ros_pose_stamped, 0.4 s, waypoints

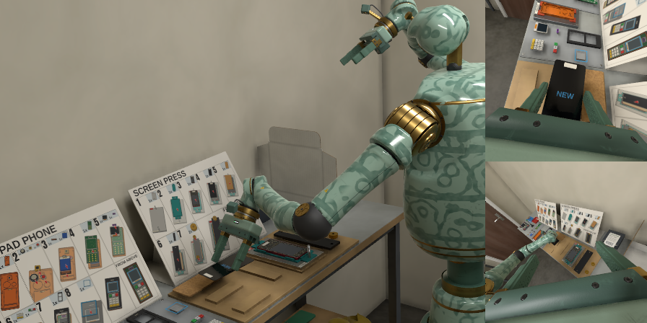R 369 -35 1406, 47 68 -56, 74 -65 -17, 110. L 462 470 946, 7 63 -77, 100 -9 1, 68. Base. Camera -635 1601 1705, 64 -71 -29, -76 -64 -8
right_pose: {position: {x: 0.3685, y: -0.0353, z: 1.4064}, orientation: {x: -0.820, y: -0.327, z: -0.392, w: 0.259}}
right_gripper: {position: 0.1100}
left_pose: {position: {x: 0.4618, y: 0.4700, z: 0.9464}, orientation: {x: -0.695, y: -0.635, z: -0.254, w: 0.225}}
left_gripper: {position: 0.0682}
base: {forward: 0.0000, left: 0.0000, turn_left: 0.000}

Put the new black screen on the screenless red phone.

right_pose: {position: {x: 0.3683, y: -0.0356, z: 1.4065}, orientation: {x: -0.820, y: -0.327, z: -0.392, w: 0.259}}
left_pose: {position: {x: 0.4629, y: 0.3968, z: 0.9562}, orientation: {x: -0.816, y: -0.468, z: -0.296, w: 0.168}}
left_gripper: {position: 0.0623}
base: {forward: 0.0001, left: -0.0002, turn_left: 0.000}
